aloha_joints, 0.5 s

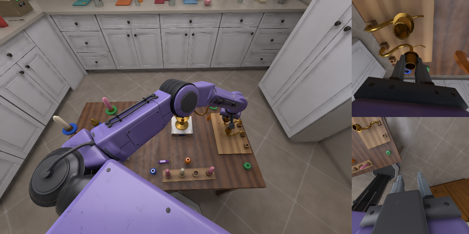R joints 101 60 101 87 -28 -144 63, 524 -360 406, 0 0 -100, 39 -92 0, 35. L joints 100 -16 24 48 -30 -47 68, 655 -9 110, 32 -1 -95, -14 99 -6, 27. Torso joints 761. Base. Head 29 54. Camera 116 34 747, 51 28 -81, 48 -88 0
[1.747, -0.287, 0.419, 0.843, -0.520, -0.815, 1.179, 0.28, 1.761, 1.049, 1.765, 1.526, -0.489, -2.518, 1.097, 0.38, 0.761, 0.000, 0.000, 0.000, 0.498, 0.948]

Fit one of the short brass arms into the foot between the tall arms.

[2.072, -0.149, 0.571, 1.068, -0.446, -0.961, 1.075, 0.18, 1.768, 1.048, 1.762, 1.525, -0.482, -2.523, 1.102, 0.38, 0.760, 0.000, 0.000, 0.000, 0.497, 0.948]
